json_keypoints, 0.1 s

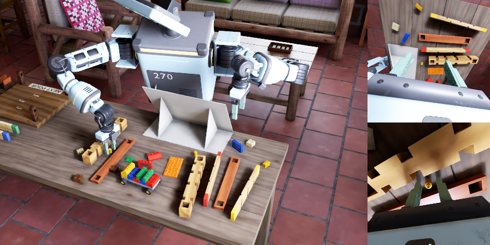R 382 -259 19, 1 -1 -100, -91 40 -1, 35. L 380 340 313, 1 -1 -100, 97 -26 1, 75. Base. Camera 1763 433 1244, -79 -19 -58, -21 98 -2
{"right": {"points": [381.2, -257.9, 138.6, 407.2, -269.5, 18.8, 357.4, -247.5, 18.3]}, "left": {"points": [379.0, 340.7, 432.7, 425.8, 327.4, 313.3, 334.5, 351.8, 312.2]}, "base": [0.0, 0.0, 0.000]}

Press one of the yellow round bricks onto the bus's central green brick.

{"right": {"points": [381.1, -257.9, 138.7, 391.3, -262.5, 18.8, 373.0, -254.4, 18.6]}, "left": {"points": [379.0, 340.7, 432.6, 425.8, 327.5, 313.1, 334.4, 351.8, 312.1]}, "base": [0.1, 0.1, 0.000]}
